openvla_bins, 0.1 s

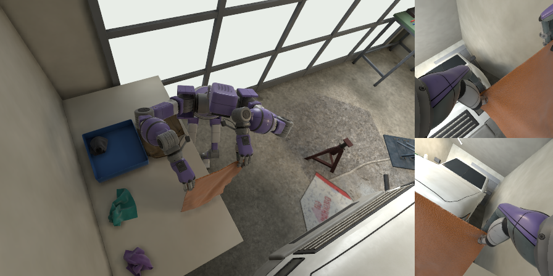R -68 202 990, 14 73 67, 48 54 -69, 0, tips 14 36 126, 19 49 125, 2 50 127, -13 47 122. L 144 117 1073, -11 80 59, -28 -60 75, 0, tips 13 -43 122, 20 -56 125, 4 -56 125, -13 -51 122. Base. Camera 1469, 15 -46 -87

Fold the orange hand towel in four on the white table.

128 128 128 128 128 128 0 128 128 128 128 128 128 128 128 128 128 128 128 128 128 128 128 128 128 1 128 128 128 128 128 128 128 128 128 128 128 128 128 128 128
